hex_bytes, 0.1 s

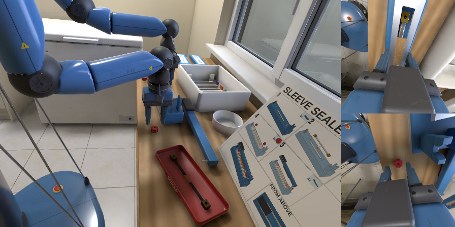R -7 421 594, 0 100 0, 97 0 25, 44. L 13 377 834, 0 100 0, 97 0 25, 47. Base. Camera 1255, 6 54 84, 99 -11 0

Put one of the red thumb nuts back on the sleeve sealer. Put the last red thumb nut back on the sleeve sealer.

80080080080080080088880180280C80080080099C800800800
